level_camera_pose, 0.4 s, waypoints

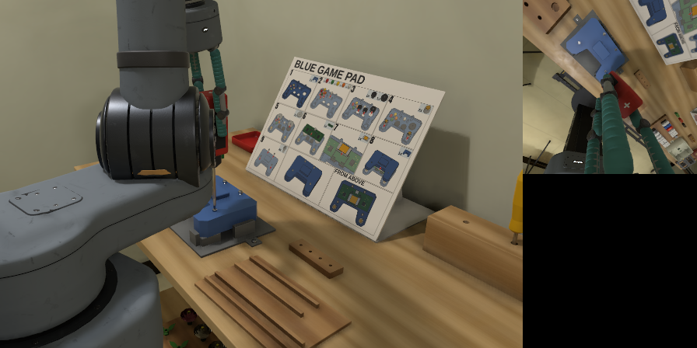R -96 263 789, 10 99 9, 79 -13 60, 49. Base. Camera 486, 0 41 91, 100 0 0
R476566447510599509579487560049 B500500500

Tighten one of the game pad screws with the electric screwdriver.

R476568447509599509579488560010
